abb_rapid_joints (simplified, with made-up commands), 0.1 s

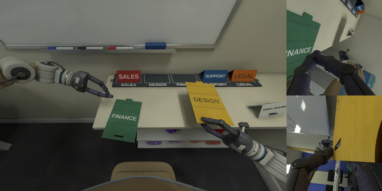R joints 35 83 -107 125 48 31 -139, 298 -238 861, 61 79 6, 8 1 -100, 0, tips 0 -8 145, 0 5 146. L joints 87 55 -93 94 -30 42 -101, 437 150 893, 1 -91 -41, 35 -38 86, 0, tips 0 -25 137, 0 -33 157. Torso joints 378. Base. Head 0 50. Camera 111 0 1242, 64 0 -77, 0 -100 0
T_ROB_R: MoveAbsJ [34.7,83.4,-107.4,125.3,48.0,30.9,-139.0], v10, fine, tool0;
T_ROB_R: g_MoveTo 0.0;
T_ROB_R: Set_thumb [0.0,-7.5,145.2];
T_ROB_R: Set_index [0.0,5.1,146.1];
T_ROB_L: MoveAbsJ [86.9,55.3,-93.3,94.1,-29.9,42.1,-101.5], v10, fine, tool0;
T_ROB_L: g_MoveTo 0.0;
T_ROB_L: Set_thumb [0.0,-25.2,136.9];
T_ROB_L: Set_index [0.0,-33.1,156.7];
Set_torso [377.6];
Set_base [0.0,0.0,0.0];
Set_head [-0.1,50.1];

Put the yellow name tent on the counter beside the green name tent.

T_ROB_R: MoveAbsJ [32.8,76.2,-107.7,127.5,46.1,24.7,-146.8], v300, fine, tool0;
T_ROB_R: Set_thumb [0.0,7.0,137.8];
T_ROB_R: Set_index [0.0,-17.4,133.6];
T_ROB_L: g_MoveTo 0.3;
T_ROB_L: Set_thumb [0.0,-31.5,132.4];
T_ROB_L: Set_index [0.0,-17.1,154.7];
Set_base [0.0,0.1,0.0];
Set_head [-0.2,50.1];
